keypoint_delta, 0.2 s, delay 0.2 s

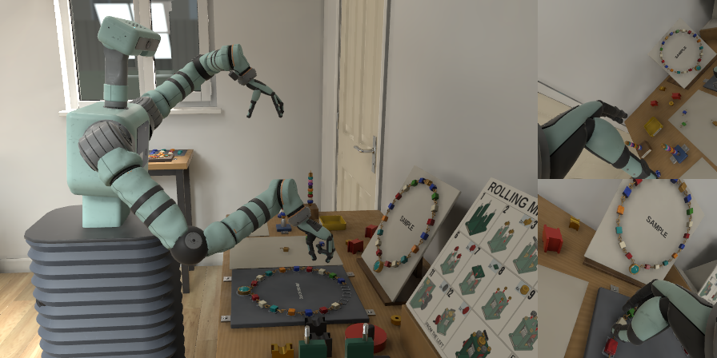R 133 520 1195, 4 100 7, 90 0 -44, 13, tips 12 21 104, 13 58 105, 5 36 62. L -15 175 1524, 0 100 0, -100 0 -8, 81, tips 13 10 103, 18 -89 104, 3 -90 105. Base. Camera 567, 0 24 97, 100 1 0

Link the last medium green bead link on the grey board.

R492500621501499505497499521t500500500i500500500m500500499 L500500500 B500500500
